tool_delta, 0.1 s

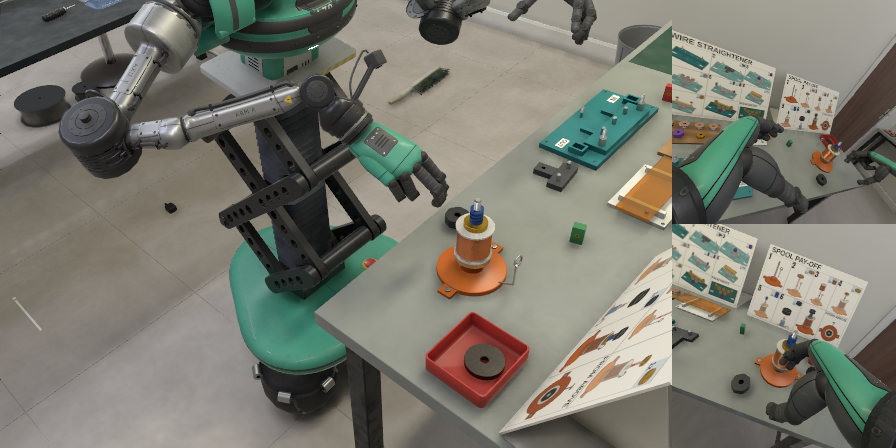R 84 662 807, 34 93 15, 68 -13 -72, 60, tips 15 9 124, 24 84 125, 6 85 126, -10 40 66, -21 39 59. L 323 533 1082, -57 49 -66, -74 4 67, 96, tips 15 12 123, 21 -106 124, 4 -106 125, -13 -107 122, -28 -104 102. Camera 779, -5 67 74, 100 7 0

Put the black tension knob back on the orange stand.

R508497510505494483501t500500500i500500500m500500500r500500500l500500500 L500500500
